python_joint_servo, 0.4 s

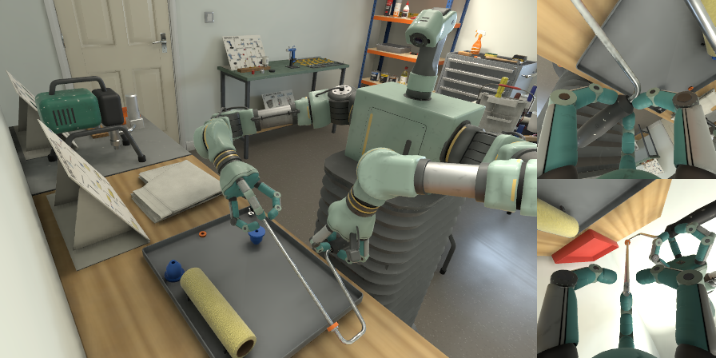R joints 72 40 -65 101 -81 60 92, 511 -11 226, 3 90 -44, -51 39 77, 30, tips 0 -23 133, 20 12 133, -20 11 132. L joints 115 38 -113 123 -89 66 41, 402 89 170, -3 -31 -95, 96 -28 6, 22, tips 0 17 129, 21 -9 132, -17 -6 131. Torso joints 323. Base. Camera 874 413 654, -57 -65 -50, -78 63 6
right.servo_j([1.249, 0.703, -1.128, 1.771, -1.413, 1.051, 1.607])
right.gripper.move(0.030)
right.move_thumb(0.000, -0.023, 0.133)
right.move_index(0.020, 0.012, 0.133)
right.move_middle(-0.020, 0.011, 0.132)
left.servo_j([2.012, 0.665, -1.973, 2.138, -1.549, 1.157, 0.720])
left.gripper.move(0.022)
left.move_thumb(0.000, 0.017, 0.129)
left.move_index(0.021, -0.009, 0.132)
left.move_middle(-0.017, -0.006, 0.131)
torso.move(0.323)
base.move(0.000, 0.000, 0.000)

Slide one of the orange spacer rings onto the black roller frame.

right.servo_j([1.408, 0.825, -1.163, 1.687, -1.403, 1.339, 1.458])
right.gripper.move(0.046)
right.move_thumb(0.000, -0.031, 0.133)
right.move_index(0.027, 0.016, 0.133)
right.move_middle(-0.028, 0.016, 0.132)
left.servo_j([2.013, 0.665, -1.973, 2.137, -1.547, 1.160, 0.717])
left.gripper.move(0.008)
left.move_thumb(0.000, 0.013, 0.127)
left.move_index(-0.002, -0.001, 0.114)
left.move_middle(0.003, -0.004, 0.118)
